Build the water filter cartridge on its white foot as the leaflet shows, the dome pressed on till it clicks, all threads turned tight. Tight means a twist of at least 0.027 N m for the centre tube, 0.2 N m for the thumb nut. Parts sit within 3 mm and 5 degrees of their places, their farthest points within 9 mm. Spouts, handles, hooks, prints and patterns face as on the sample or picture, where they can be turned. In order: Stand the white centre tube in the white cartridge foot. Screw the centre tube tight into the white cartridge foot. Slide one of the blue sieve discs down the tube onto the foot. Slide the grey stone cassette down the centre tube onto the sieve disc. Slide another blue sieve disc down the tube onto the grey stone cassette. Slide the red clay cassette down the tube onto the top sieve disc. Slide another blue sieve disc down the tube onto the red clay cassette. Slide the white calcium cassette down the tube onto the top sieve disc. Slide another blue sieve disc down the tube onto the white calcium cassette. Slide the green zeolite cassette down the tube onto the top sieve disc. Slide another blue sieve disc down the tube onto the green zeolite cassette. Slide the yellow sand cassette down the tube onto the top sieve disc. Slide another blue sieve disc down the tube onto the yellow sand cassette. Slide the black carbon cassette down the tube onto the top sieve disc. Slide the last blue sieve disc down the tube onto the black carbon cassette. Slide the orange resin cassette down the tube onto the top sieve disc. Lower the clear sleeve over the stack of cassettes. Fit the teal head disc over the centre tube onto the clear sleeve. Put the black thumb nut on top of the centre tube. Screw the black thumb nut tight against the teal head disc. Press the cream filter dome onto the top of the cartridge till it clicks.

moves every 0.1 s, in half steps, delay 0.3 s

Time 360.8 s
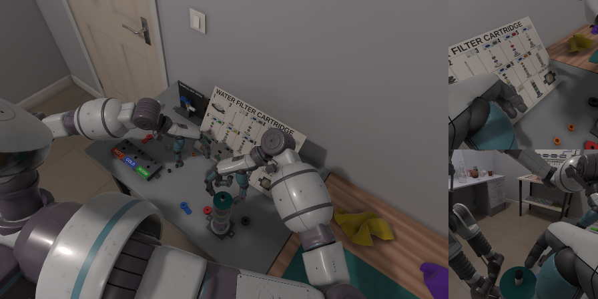C554 R507707356484586452405500532037t524519645i523597646m509555579e569679271 L477722404515594471412500453080t521492653i533391655m509391654e333700412

R575500570500538498500m500500506 L549522464508532502500t500501500i500501500m500501500
R577504570502536498500m500500505 L555526457510536502500t500496500i500502500m500502500
R578502572502536498500 L557524455510536500500t500501500i500503500m500502500
R578500574502536498500 L555526453510536500500t500496500m500504500
R578498574503538497500m500500501 L553524452511536498500t500499500i500502500m500501500
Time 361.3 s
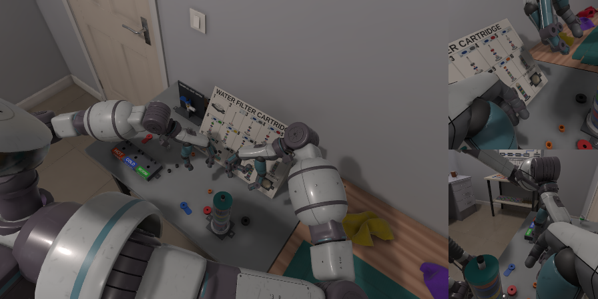C554 R524707374471587459419501559039t522517645i522598646m509554590e569678274 L486727396508596473404500473053t521479653i533405655m509406654e346699414

R574496574503536497500 L553526452511536498500t500494499i500503499m500502499
R565496568503534497500 L552528452511536496500t500498500i500501500m500501500
R555496557501528496500 L552528452511536496500t500498500i500502500
R538496541501520496500 L550528451511536496500t500501500i500499500
R521498525503514497500 L552528452511536496500e567494494
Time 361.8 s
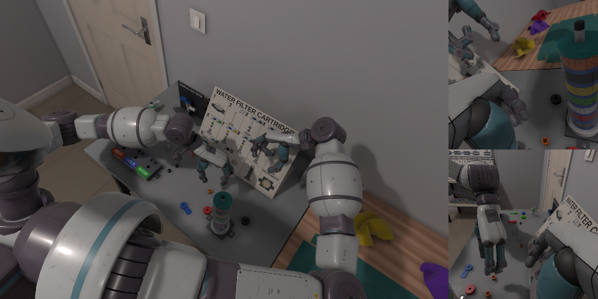C554 R542706392461587470440501580039t522517645i522598646m509554593e569680280 L499733386501598480400501503047t521476653i533409655m509409654e361699415

R510500510 L552528452510536494500e565494492
R503500503 L551528454510536494500
L549528455508536493500
L550528458508536493500
L545530463506532493500
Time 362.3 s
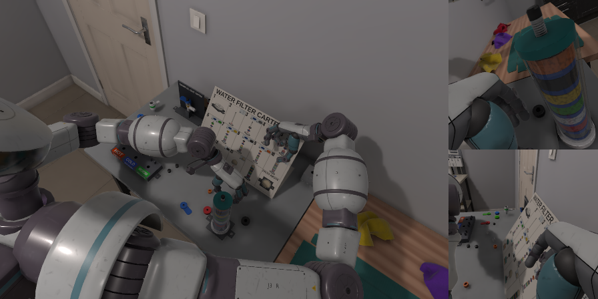C554 R551706402458588477454501589039t522517645i522598646m509554593e569681284 L512741373499600490407503537045t521475653i533410654m509410654e379698413

L539530470505528495500
L527528479503518497500
L515522489502510498500
L503514497500504498500
L500504498
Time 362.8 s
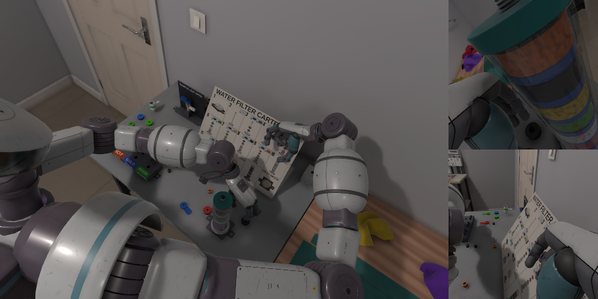C554 R551706402459588477454501589039t522517645i522598646m509554593e569681284 L525749363502600496423504563045t521475653i533409654m509410654e396699408

hold
L500500500
L502500500
R500500500 L507502495
L513506488
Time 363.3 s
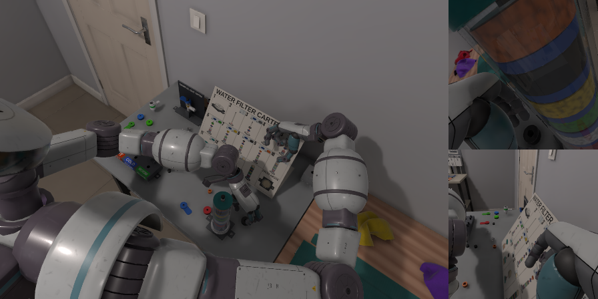C554 R551706402459588478454501589039t522517645i522598646m509554593e569681284 L527752361503600497426504567045t521475653i533409654m509410654e398700406

L513520487
L513532488
L508534493
L502528498
L500520500
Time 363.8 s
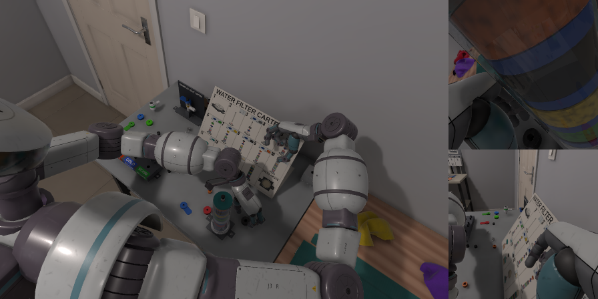C554 R551706402459588478454501589039t522517645i522598646m509554593e569681284 L529756359503600497426504567045t521475653i533409654m509410654e401702403

L500514500
hold
hold
Lt500500501
hold
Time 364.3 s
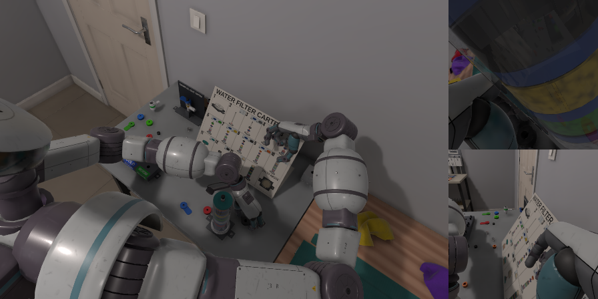C554 R551706402459588478454501589039t522517645i522598646m509554593e569681284 L530760359503600497426504567045t521475653i533409654m509410654e401704401

Lt500499500i500501500m500501500
Lt500496500i500504500m500505500
Lt500495500
Li500504500m500505500
L500506500t500495500i500504500m500505500
Lt500494500i500504500m500505500
Li500504500m500505500
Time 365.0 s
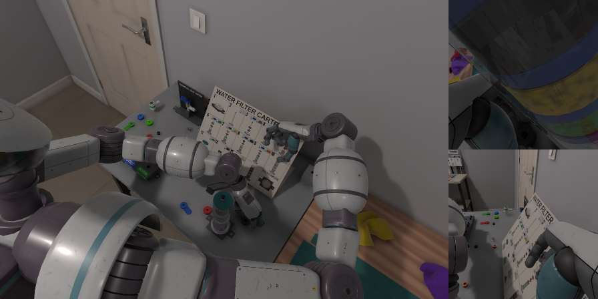C554 R551706402459588478454501589039t522517645i522598646m509554593e569681284 L530760359503600497426504567040t521474653i533413654m509414654e401703402

Lt500493499i500504500m500505500
Lt500492499i500504500m500505500
Li500504500m500505500
Lt500499500i500504500m501500500
Li500505500m500499500
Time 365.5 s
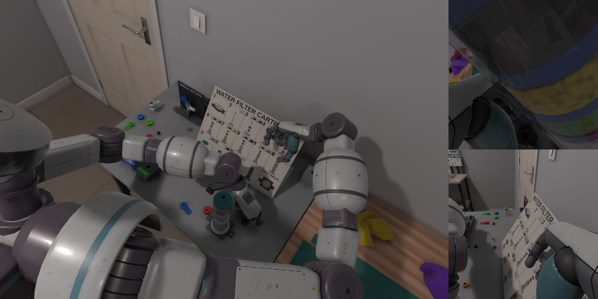C554 R551706402459588478454501589039t522517645i522598646m509554593e569681284 L530760359503600498426503567030t521471654i533419654m509421654e401703402

Lt500495499i500501500m500502499
Lt501491498i500501499m499504498
Lt501490498
L500500500t501490498i500502499m500504499
L500492500i500503499e498492508
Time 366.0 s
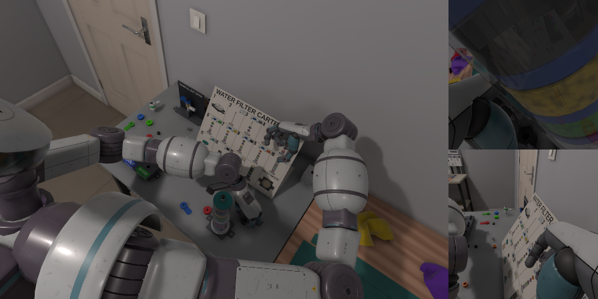C554 R551706401459588478454501589039t522517645i522598646m509554593e569681284 L530760359503600497426504567027t521470654i534422655m509423654e401703402

L500474500
L500456502500498500500t500493499
L495434505500492500500t500494499m500503499e496462530
L494414511500486498500e491436549
L491400514500480498500e485432550
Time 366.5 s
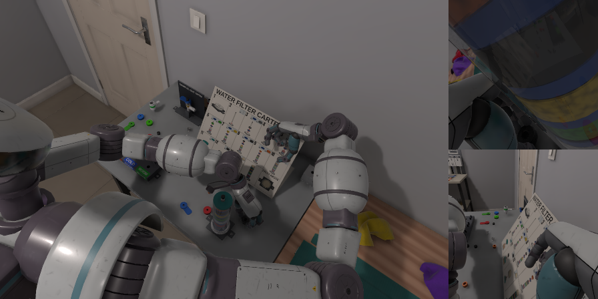C554 R551706402459588478454501589039t522517645i522598646m509554593e569681284 L530756359503600497426504567026t522468653i534421654m509423655e401702403

L486400515500476500500t500493499m499504499e481446539
L484400517502470500500t500492499
L482402518502466500500
L480404516500464500500m500504498
L479408514500464500500i499504499
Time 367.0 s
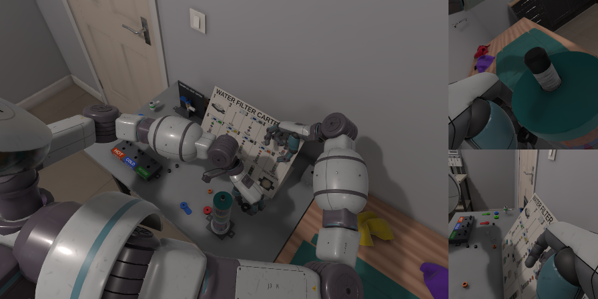C554 R551706402459588478454501589039t522517645i522598646m509554593e569681284 L527733362504600499416504553026t522468653i534421654m509423655e398688413

L479410504500464500500
L476412497498464500500
L468418487498464502500e499468514
L460426477498464502500e501468513
L452440467500464500500
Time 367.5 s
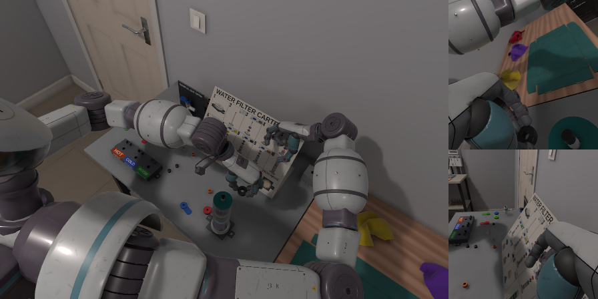C554 R551706402459588478454501589039t522517645i522598646m509554593e569681284 L522708365505600501403505523025t522468654i534421654m509423654e394680419

L445460459500464500500
L450480458500468502500
L459496462500472502500
L475510474500482502500
L487516485500490502500
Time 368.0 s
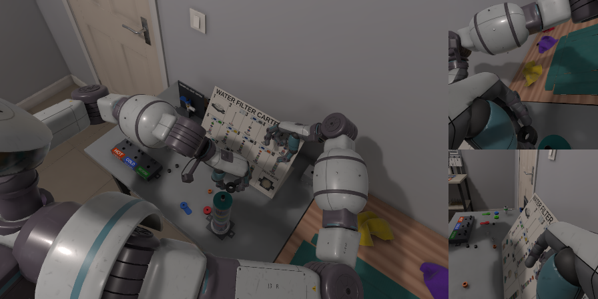C554 R551706402459588478454501589039t522517645i522598646m509554593e569681284 L510692358505600501401506489025t522468654i534421654m509423654e393674422

L495512495
Lt500494499i499502500m500503500
hold
Lm500503499
Li500503499
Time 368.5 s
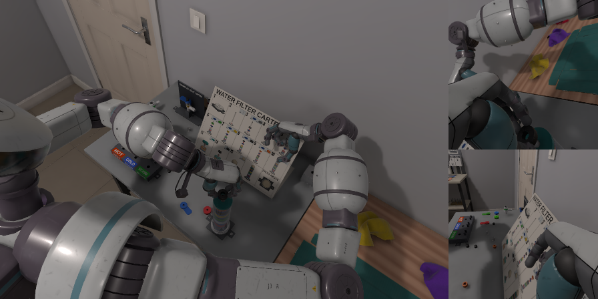C554 R551706402459588478454501589039t522517645i522598646m509554593e569681284 L505693353505600501403505477025t522468654i534421654m509423654e395677420

L502504500502500498500
L502506500503500497500
L502512500503500497500
L502516502
L500520502
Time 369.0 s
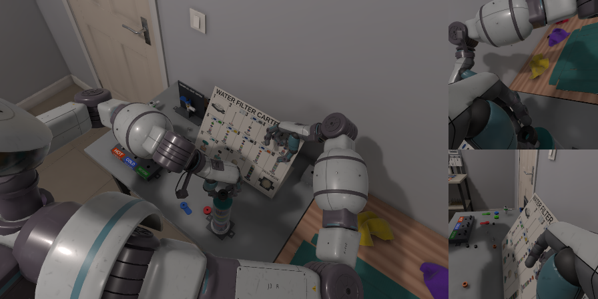C554 R551706402459588478454501589039t522517645i522598646m509554593e569681284 L505694353505600502403506477026t522468654i534421655m509423655e395677420

L500522500500500502500
L502522500497500503500
L502518500497500503500
hold
hold
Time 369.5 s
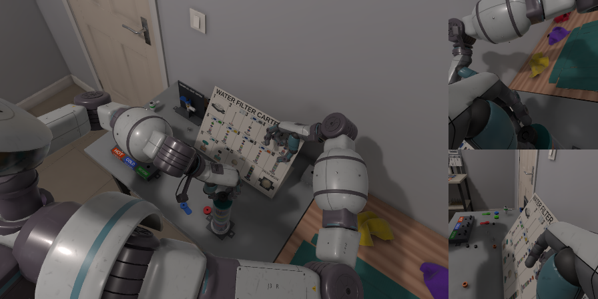C554 R551706402459588478454501589039t522517645i522598646m509554593e569681284 L505699354505600503403506477026t522468654i534421654m509423655e393679420

L500502500t500493499
hold
L500502500500504500500t500492498i499503499
L498502498500516500500t500488497i499505499m500506498
L497502497500532500500t501484496i499507498m500507497e476486515
L497502497500558500500
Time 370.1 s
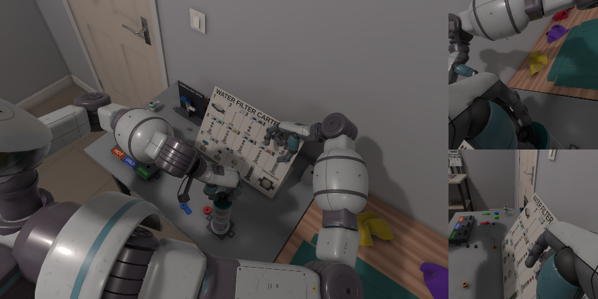C554 R551706402459588478454501589039t522517645i522598646m509554593e569681284 L505700354504600502403505478026t522468654i534421654m509423655e393680419

L498502500498580502500
L498502500498586502500t501486497m499508497
L498502500498584500500e489434524
L500502500498580500500e505420524
L500502502498578502500
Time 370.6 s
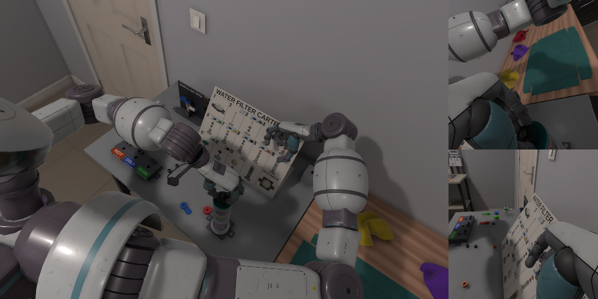C554 R551706402459588478454501589039t522517645i522598646m509554593e569681284 L505700354504600500403504525024t521467653i533421654m509423654e387675423

L500502502498580502500
L502502502498584502500
L502502502500592502500
L502502500500600502500e591460475
L502502500502604502500e602432473
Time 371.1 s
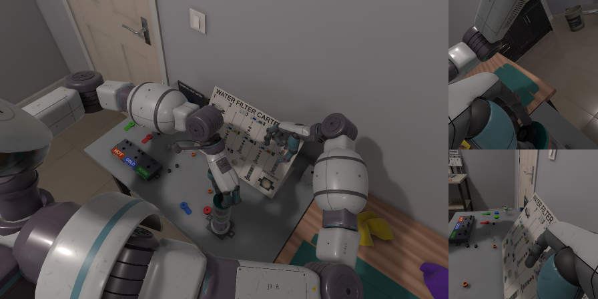C554 R551706401459588478454501589039t522517645i522598646m509554593e569681284 L505700353503600497445504583024t521466653i533421654m509423654e390664426

L502502500502604502500e608436464
L502502500502606502500e608434456
L502502500502590502500e591442457
L502502500503550503500
L500502502502516502500
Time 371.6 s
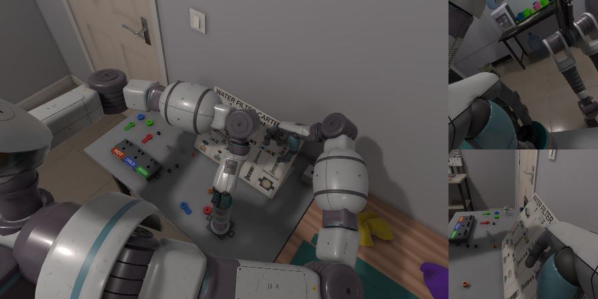C554 R551706401459588477454501589039t522517645i522598646m509554593e569681284 L505700353500600495532505595024t521466653i533421654m509423654e413656419

hold
hold
Lt500492498i499505499m500505498
L500502500502498500500t500499500i500501500m500501500
L500502500502496500500t500501500i500499500m500499500
